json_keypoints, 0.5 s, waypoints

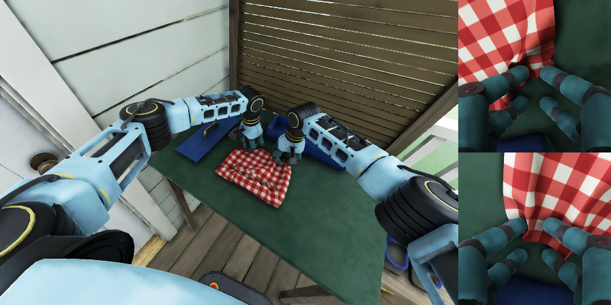R 588 -1 838, 11 2 -99, -22 97 0, 15, tips 19 -15 132, 19 16 131, -19 16 131, -19 -16 131. L 604 137 837, 9 -7 -99, 58 82 -1, 10, tips 18 13 131, 19 -13 131, -19 -14 131, -19 14 131. Base. Head 23 50. Camera 125 30 1364, 59 25 -76, 39 -92 0
{"right": {"points": [574.8, -3.6, 957.1, 592.4, -18.2, 838.0, 584.5, 16.2, 837.8], "thumb": [18.6, -15.2, 131.5], "index": [18.6, 16.2, 131.4], "middle": [-18.6, 15.7, 131.2], "ring": [-18.6, -16.1, 131.3]}, "left": {"points": [593.4, 145.6, 956.6, 612.9, 149.4, 837.3, 595.6, 124.8, 837.5], "thumb": [18.4, 13.1, 131.0], "index": [18.6, -13.3, 131.0], "middle": [-18.6, -13.9, 131.0], "ring": [-18.6, 13.7, 131.0]}, "base": [0.0, 0.0, 0.000], "head": [0.399, 0.868]}

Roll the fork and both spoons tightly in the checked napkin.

{"right": {"points": [575.1, -2.5, 955.1, 591.3, -10.7, 836.0, 586.2, 11.3, 835.9], "thumb": [18.6, -6.8, 128.4], "index": [18.6, 5.3, 127.4], "middle": [-18.6, 4.6, 127.2], "ring": [-18.6, -5.0, 127.3]}, "left": {"points": [592.9, 145.2, 965.2, 620.7, 160.0, 846.1, 588.5, 114.2, 846.1], "thumb": [19.4, 31.8, 131.6], "index": [18.6, -27.2, 131.5], "middle": [-18.6, -25.9, 131.0], "ring": [-18.6, 25.7, 131.0]}, "base": [0.0, -0.1, 0.000], "head": [0.397, 0.869]}
